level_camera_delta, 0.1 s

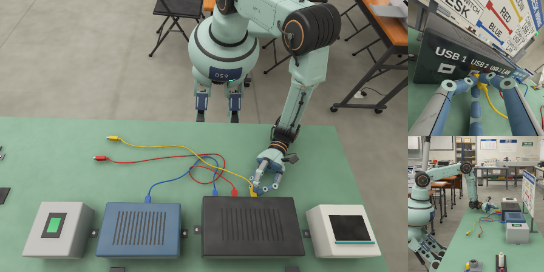R 203 666 220, -51 7 -86, -86 -4 51, 6, tips 0 -5 145, 12 7 146, -12 6 146. Base. Camera 713, 5 85 53, 100 -6 0

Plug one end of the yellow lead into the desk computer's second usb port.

R501499498499487499494t500500499i497498499m504498499 B500500500
